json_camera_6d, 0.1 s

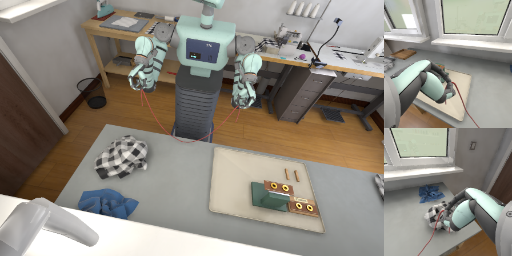R -224 -166 764, 32 91 25, -81 40 -42, 0, tips 14 33 91, 16 44 92, 6 38 53. L 200 -89 743, -60 75 30, -58 -66 49, 0, tips 15 -32 91, 16 -43 92, 5 -38 53. Base. Camera 1558, 9 -64 -76
{"right": {"position": [-0.224, -0.166, 0.764], "rotation": [0.486, 0.069, -0.871, -0.814, 0.398, -0.423], "gripper": 0.000, "thumb": [0.014, 0.033, 0.091], "index": [0.016, 0.044, 0.092], "middle": [0.006, 0.038, 0.053]}, "left": {"position": [0.200, -0.089, 0.743], "rotation": [-0.559, -0.122, -0.820, -0.576, -0.655, 0.489], "gripper": 0.000, "thumb": [0.015, -0.032, 0.091], "index": [0.016, -0.043, 0.092], "middle": [0.005, -0.038, 0.053]}, "base": [0.000, 0.000, 0.000]}

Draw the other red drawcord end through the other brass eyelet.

{"right": {"position": [-0.222, -0.165, 0.763], "rotation": [0.488, 0.072, -0.870, -0.814, 0.396, -0.424], "gripper": 0.000, "thumb": [0.017, 0.043, 0.086], "index": [0.018, 0.035, 0.086], "middle": [0.006, 0.037, 0.053]}, "left": {"position": [0.202, -0.088, 0.743], "rotation": [-0.558, -0.121, -0.821, -0.575, -0.656, 0.488], "gripper": 0.000, "thumb": [0.016, -0.042, 0.085], "index": [0.018, -0.035, 0.086], "middle": [0.005, -0.038, 0.053]}, "base": [0.006, 0.021, 0.000]}
